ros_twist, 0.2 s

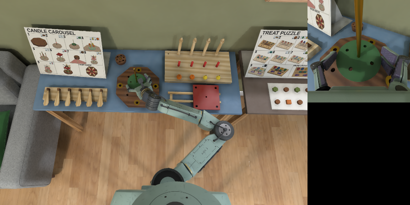R 785 169 83, 71 41 -57, 50 -86 0, 112. Base. Camera 251 56 1236, 33 1 -94, 2 -100 0

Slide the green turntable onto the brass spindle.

twist: {linear: {x: -0.001, y: 0.002, z: -0.095}, angular: {x: 0.00, y: 0.00, z: 0.00}}
gripper: {position: 0.102}
cmd_vel: {linear: {x: 0.000, y: 0.000}, angular: {z: 0.00}}
